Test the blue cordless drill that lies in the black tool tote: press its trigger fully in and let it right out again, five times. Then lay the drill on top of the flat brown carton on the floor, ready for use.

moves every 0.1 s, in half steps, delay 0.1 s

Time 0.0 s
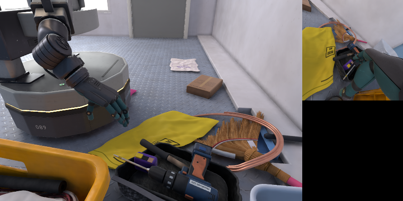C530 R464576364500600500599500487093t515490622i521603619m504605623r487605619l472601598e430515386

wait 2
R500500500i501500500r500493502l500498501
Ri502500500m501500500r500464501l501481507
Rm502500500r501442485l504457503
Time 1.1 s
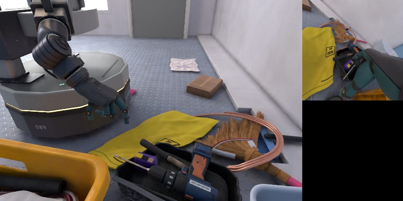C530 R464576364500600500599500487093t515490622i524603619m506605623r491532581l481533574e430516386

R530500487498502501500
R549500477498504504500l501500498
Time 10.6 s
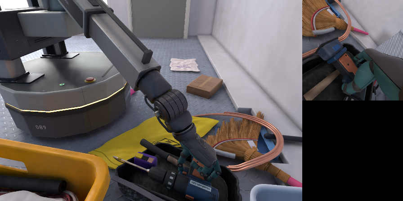C530 R529611340486598487595510470071t515503623i524591622m506587623r491530573l484530562e496546369

Rt500498500i499502500m500505500r500500501l500500501
Rt500494500i499506499m500511501r500501503l499501504
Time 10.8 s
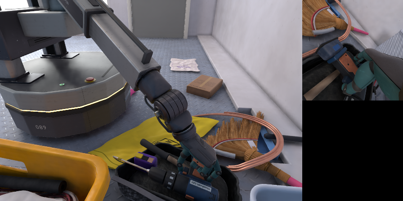C530 R529611340486598487595510470073t515502622i524592622m506588622r491530573l483530562e495547369

Rt500494499i499506498l499501505
Rt500495499i500505499m500505500r500501503
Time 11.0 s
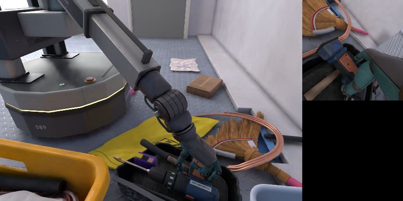C530 R529611341486598487595510470080t515499622i523595622m506593623r491530574l483530563e495546369

Rt500499500i500501500r500501502
Rt500502500i501499500l500501502
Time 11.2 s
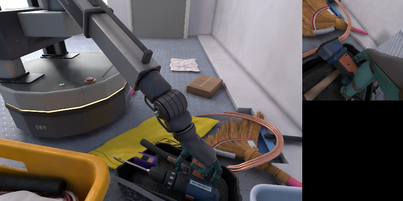C530 R529611340486598487595510470088t515495622i523598621m507598623r491531576l482531567e495547369

Rr500500501l500502504
Rt500502500
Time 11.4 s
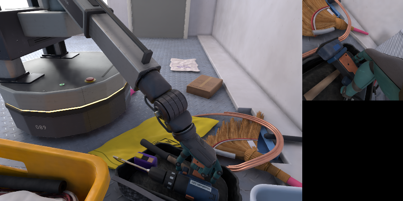C530 R529611340486598487595510470086t515496622i524598621m507598623r491531577l482531568e495547369

Rl500501502
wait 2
Rt500501500i500496501
Rt500504500i500485502m500496500
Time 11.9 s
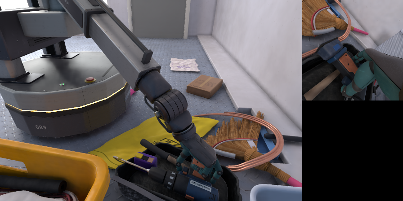C530 R529611340486598487595510470085t515498622i524597621m507598623r491531578l482532570e495547369

Rt500508500i500484502m500493500
Rt500501500m500490500
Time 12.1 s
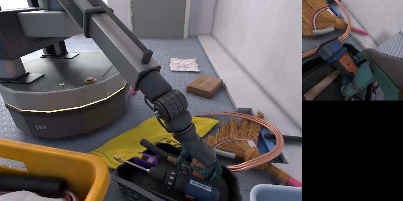C530 R529611340486598487595510470078t515499622i524589622m506595623r491531578l482532570e495547369

Rt500499500i499496501m500489500
Rm500489500
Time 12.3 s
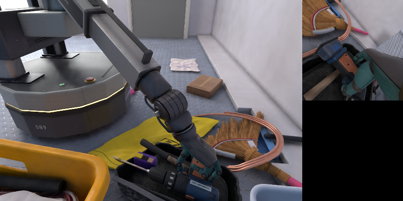C530 R529611340486598487595510470074t515499622i525588622m506589623r491531578l482532570e496547369

Rt500511501i499492501m500499500r500500498l500500499
Rt501522500i499486500m500497499r500499496l501499496
